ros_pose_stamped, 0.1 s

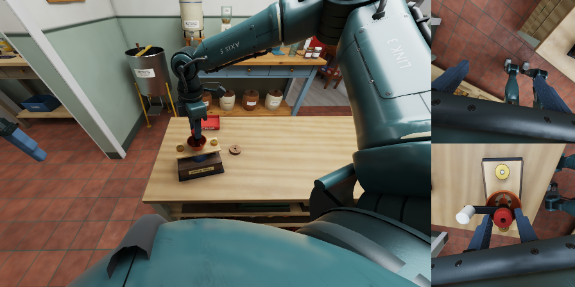R 474 -113 208, 0 0 -100, -100 -4 0, 39. L 421 292 300, 0 0 -100, 0 -100 0, 110. Base. Head -23 46. Camera 104 -31 528, 64 -27 -72, -39 -92 0
right_pose: {position: {x: 0.4737, y: -0.1130, z: 0.2075}, orientation: {x: -0.722, y: 0.692, z: 0.000, w: 0.002}}
right_gripper: {position: 0.0386}
left_pose: {position: {x: 0.4209, y: 0.2921, z: 0.2995}, orientation: {x: -1.000, y: 0.000, z: 0.000, w: 0.000}}
left_gripper: {position: 0.1100}
base: {forward: 0.0000, left: 0.0000, turn_left: 0.000}
head: {pan: -0.398, tilt: 0.799}

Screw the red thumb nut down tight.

right_pose: {position: {x: 0.4738, y: -0.1130, z: 0.2085}, orientation: {x: -0.868, y: 0.497, z: 0.001, w: 0.001}}
right_gripper: {position: 0.0436}
left_pose: {position: {x: 0.4208, y: 0.2920, z: 0.2997}, orientation: {x: -1.000, y: 0.000, z: 0.000, w: 0.000}}
head: {pan: -0.397, tilt: 0.798}
